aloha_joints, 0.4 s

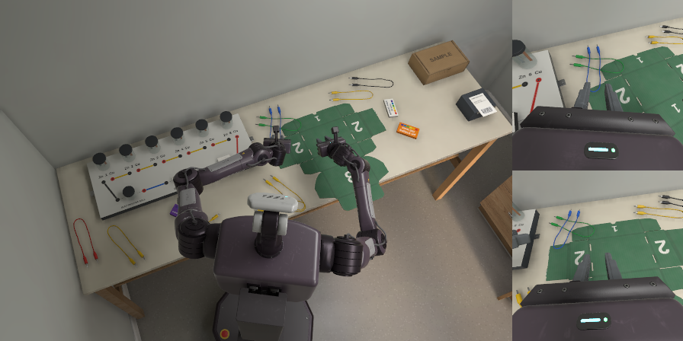R joints 25 27 -17 87 -44 -37 -136, 665 -166 1007, 69 33 -64, 44 -90 1, 27. L joints 57 21 -75 83 -27 -64 -78, 654 26 1003, 77 3 -64, 4 -100 1, 27. Torso joints 839. Base. Camera -327 -9 2612, 45 6 -89, 12 -99 0
[0.994, 0.368, -1.312, 1.453, -0.468, -1.114, -1.368, 0.24, 0.436, 0.465, -0.302, 1.513, -0.760, -0.642, -2.376, 0.25, 0.839, 0.000, 0.000, 0.000]

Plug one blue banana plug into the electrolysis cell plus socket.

[0.994, 0.371, -1.311, 1.458, -0.468, -1.115, -1.367, 0.24, 0.435, 0.465, -0.302, 1.517, -0.760, -0.644, -2.374, 0.25, 0.839, 0.073, -0.062, 0.112]
